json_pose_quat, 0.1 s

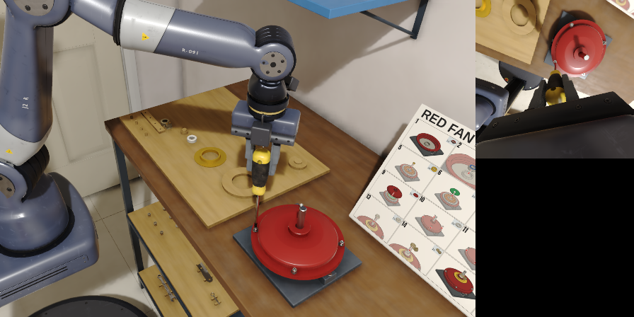R 447 -274 221, 0 1 -100, 64 -77 -1, 31. Base. Camera 52 -738 715, 46 63 -62, 82 -57 3
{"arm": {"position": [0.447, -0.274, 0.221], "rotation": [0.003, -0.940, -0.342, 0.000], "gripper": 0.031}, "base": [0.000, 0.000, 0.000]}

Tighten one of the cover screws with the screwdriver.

{"arm": {"position": [0.446, -0.274, 0.222], "rotation": [0.002, -0.821, -0.570, -0.002], "gripper": 0.022}}
